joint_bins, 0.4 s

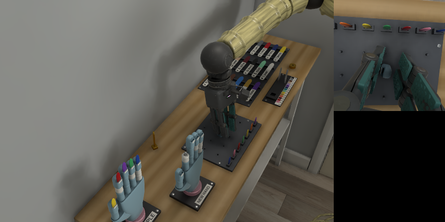R joints 96 15 85 108 -72 -84 -87, 537 164 45, -23 1 -97, 2 100 1, 26. Torso joints 499. Camera 106 793 791, 55 -50 -67, -70 -72 -3

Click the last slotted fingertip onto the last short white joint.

126 128 127 128 125 129 128 60 128
